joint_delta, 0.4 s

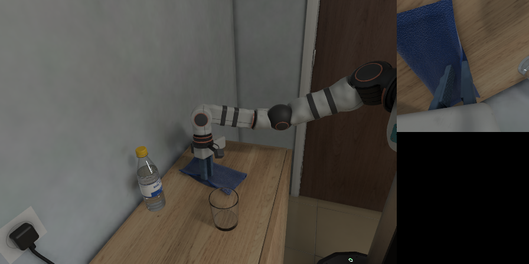R joints 52 34 48 -149 101 -142, 536 -346 30, 11 15 -98, 85 50 17, 20. Torso joints 732. Camera 720 280 556, -24 -84 -48, -93 34 -12

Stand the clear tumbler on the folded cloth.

R537502521500555531527
